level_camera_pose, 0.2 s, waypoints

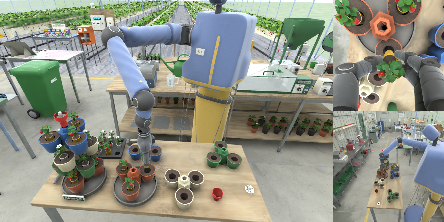R -103 720 634, 0 100 0, -18 0 98, 24, tips 0 -24 177, 15 22 178, -15 22 179. Base. Camera 895, 0 54 84, 100 -1 0
R474680408500600500482500598024t500500500i500500500m500500500 B500500500

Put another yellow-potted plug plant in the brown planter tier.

R475681408500600500482500598009t500506498i500495499m500495498
